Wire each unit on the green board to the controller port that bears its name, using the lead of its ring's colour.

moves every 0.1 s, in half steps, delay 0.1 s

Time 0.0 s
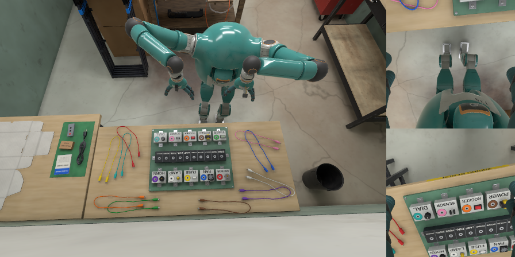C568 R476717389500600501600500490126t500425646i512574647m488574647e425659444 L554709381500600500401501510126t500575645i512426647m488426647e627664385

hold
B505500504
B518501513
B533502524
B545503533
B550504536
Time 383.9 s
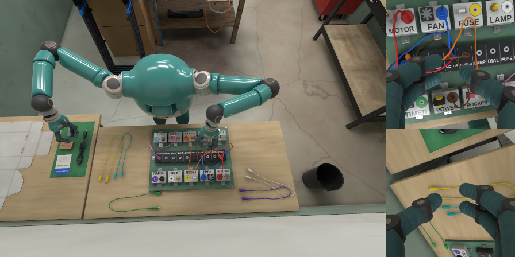C568 R335726331501595468528531591019t500481646i512518647m488518647e322672425 L511727319490594468401494513020t500519645i512482647m488482646e581680377

B450499499
B455500500
B468500500
B484500500
hold
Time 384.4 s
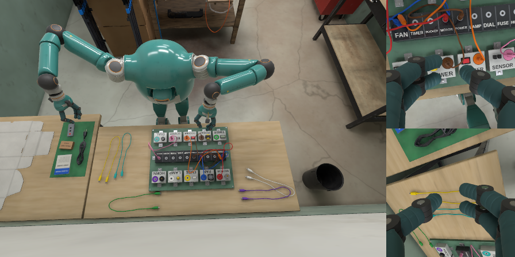C568 R333725358501594467529532590019t500481646i512518647m488518647e321672450 L509726346490594467401494514020t500519645i512482647m488482646e580680401

hold
hold
hold
hold
hold
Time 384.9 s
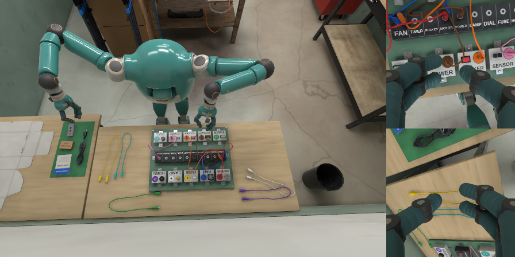C568 R333726357501594467528531591019t500481646i512518647m488518647e321672450 L509726346490594467401494514020t500519645i512482647m488482646e579680401

hold
hold
hold
L495502478503506497500t500499500i500501499m500501500
L488508451509514495500t500498500i500503499m500502500
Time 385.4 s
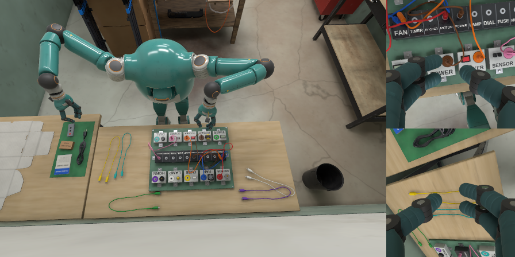C568 R333726357501594467529531591019t500481646i512518647m488518647e321672450 L509726346490594467401494514020t500519645i512482647m488482646e579680401

L484512425514520491500t500501500i500501500m500499500
L481512409516524491500t500500501m500501500
L476514401518528490500i500499500
L474516397517528488500t500499500
L475516392517528488500e419510409
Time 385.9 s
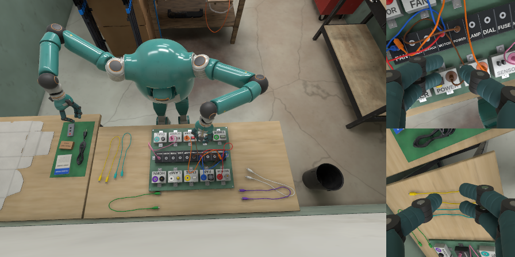C568 R333726358501594467528531591019t500481646i512518647m488518647e321672450 L505729326492598482405498532019t500519646i512484647m488483646e569685379

L476516394515528489500
L478522408513526489500
L482534426510520492500
L489546453505512496500
L497556478501506497500
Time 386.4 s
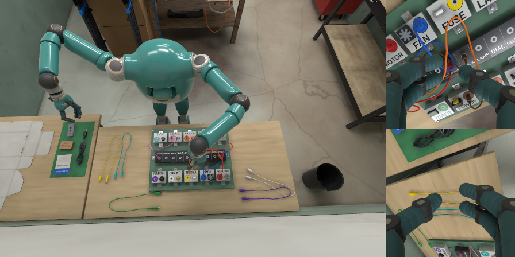C568 R333726358501594467529531591019t500481646i512518647m488518647e321672450 L499736300499600499416499554018t500518645i512483646m488483646e547689357

L501556491
L499548498
L500526500
L500508500
hold
